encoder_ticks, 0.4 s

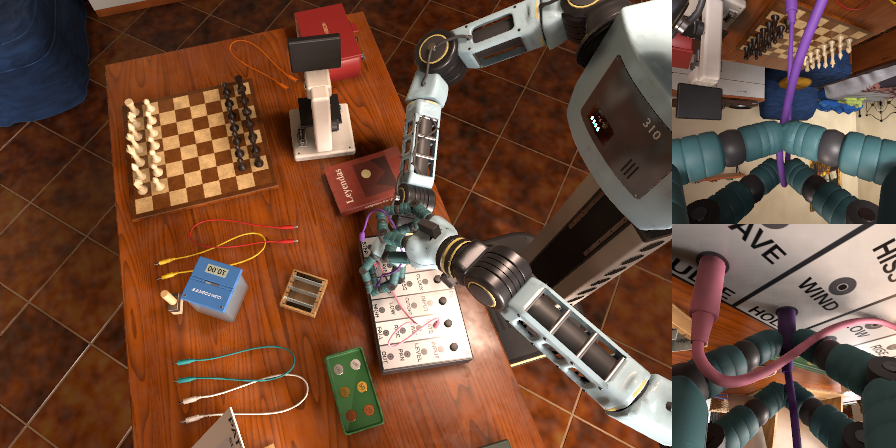R joints 57 25 -92 86 36 -38 -52, 532 23 849, 47 44 -77, -68 74 1, 3, tips 19 -8 129, 19 12 130, -19 4 130, -19 -5 130. L joints 81 52 -82 114 -94 33 89, 521 11 1143, 40 -77 -50, 88 47 0, 0, tips 19 4 110, 19 -6 110, -19 -7 129, -19 6 129. Torso joints 775. Base. Camera 688 334 1874, -10 -43 -90, -96 27 -2
2700,2333,999,3028,2462,1617,1459,3,19,-8,129,19,12,130,-19,4,130,-19,-5,130,2972,2635,1118,3344,978,2427,3065,0,19,4,110,19,-6,110,-19,-7,129,-19,6,129,775,0,0,2048

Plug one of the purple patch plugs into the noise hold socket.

2698,2330,999,3022,2457,1621,1459,13,19,-24,131,19,22,130,-19,22,131,-19,-22,131,2971,2635,1118,3345,977,2426,3066,0,19,-10,97,19,15,88,-19,-3,128,-19,3,128,775,0,0,2048
